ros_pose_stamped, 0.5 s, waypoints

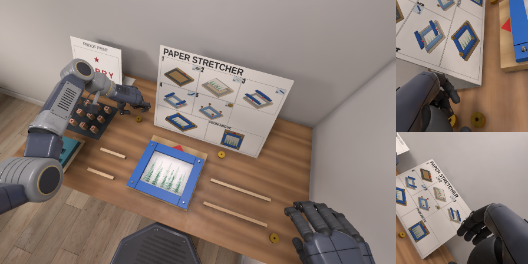R 328 -278 1102, 49 9 -87, 74 48 47, 41, tips 15 19 124, 20 75 125, 4 75 126, -12 74 121, -27 77 109. L 576 232 848, 0 0 -100, -51 86 0, 23, tips 16 -20 106, 17 -73 108, 6 -44 74, -10 -40 66, -22 -39 60. Base. Camera 261 -104 1470, 45 12 -88, 33 -94 4
right_pose: {position: {x: 0.3275, y: -0.2776, z: 1.1021}, orientation: {x: 0.484, y: 0.836, z: 0.165, w: 0.197}}
right_gripper: {position: 0.0406}
right_thumb: {thumb_x: 0.0151, thumb_y: 0.0191, thumb_z: 0.1244}
right_index: {index_x: 0.0204, index_y: 0.0746, index_z: 0.1253}
right_middle: {middle_x: 0.0037, middle_y: 0.0748, middle_z: 0.1255}
right_ring: {ring_x: -0.0120, ring_y: 0.0744, ring_z: 0.1213}
right_little: {little_x: -0.0275, little_y: 0.0765, little_z: 0.1092}
left_pose: {position: {x: 0.5757, y: 0.2322, z: 0.8483}, orientation: {x: 0.262, y: -0.965, z: -0.001, w: 0.000}}
left_gripper: {position: 0.0232}
left_thumb: {thumb_x: 0.0163, thumb_y: -0.0201, thumb_z: 0.1061}
left_index: {index_x: 0.0167, index_y: -0.0730, index_z: 0.1078}
left_middle: {middle_x: 0.0062, middle_y: -0.0436, middle_z: 0.0738}
left_ring: {ring_x: -0.0097, ring_y: -0.0400, ring_z: 0.0664}
left_little: {little_x: -0.0216, little_y: -0.0393, little_z: 0.0600}
base: {forward: 0.0000, left: 0.0000, turn_left: 0.000}

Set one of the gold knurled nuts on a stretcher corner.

right_pose: {position: {x: 0.3277, y: -0.2777, z: 1.1020}, orientation: {x: 0.484, y: 0.837, z: 0.165, w: 0.197}}
right_gripper: {position: 0.0409}
right_thumb: {thumb_x: 0.0152, thumb_y: 0.0186, thumb_z: 0.1244}
right_index: {index_x: 0.0204, index_y: 0.0739, index_z: 0.1253}
right_ring: {ring_x: -0.0120, ring_y: 0.0742, ring_z: 0.1213}
right_little: {little_x: -0.0274, little_y: 0.0767, little_z: 0.1092}
left_pose: {position: {x: 0.5753, y: 0.2310, z: 0.7977}, orientation: {x: 0.263, y: -0.965, z: 0.000, w: 0.000}}
left_gripper: {position: 0.0234}
left_thumb: {thumb_x: 0.0170, thumb_y: -0.0206, thumb_z: 0.1062}
left_index: {index_x: 0.0166, index_y: -0.0731, index_z: 0.1081}
left_middle: {middle_x: 0.0062, middle_y: -0.0429, middle_z: 0.0744}
left_little: {little_x: -0.0214, little_y: -0.0393, little_z: 0.0601}
base: {forward: -0.0002, left: 0.0001, turn_left: 0.000}
